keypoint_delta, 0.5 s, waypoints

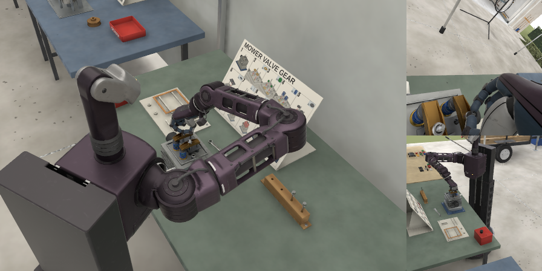R -56 893 919, 2 100 0, -93 2 36, 1, tips 15 29 90, 17 47 92, 6 37 53, -8 34 48, -18 34 43. Base. Camera 1080, 1 70 71, 100 -1 0

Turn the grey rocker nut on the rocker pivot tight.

R503500499484501491512500507t500507497i500492495m500500500r500501499l500501499 B500500500
